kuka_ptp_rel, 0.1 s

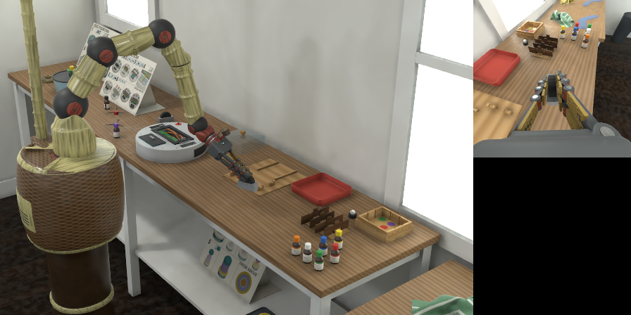R joints 9 36 32 98 -114 48 -15, 619 -286 156, 34 -75 -57, -91 -41 -1, 17. Torso joints 411. Base. Camera -812 -2365 1400, 50 75 -42, 83 -55 0

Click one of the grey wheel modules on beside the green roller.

PTP_REL {A1 -2.08, A2 -1.14, A3 0.92, A4 1.09, A5 -1.60, A6 0.24, A7 1.10}
GRIP(0.2)
